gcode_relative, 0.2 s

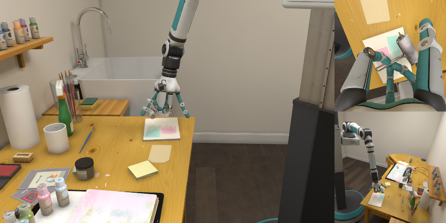R 274 -525 94, 25 0 -97, -31 -95 -8, 7, tips 0 -12 132, 94 -30 144, 6 9 132, -7 9 133, -97 -31 142. Camera 972 382 572, -57 -72 -38, -77 63 -3

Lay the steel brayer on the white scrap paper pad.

G91 G1 X-16.8 Y-16.7 Z-25.7 A-0.6 B5.1 C-2.8 S0.0
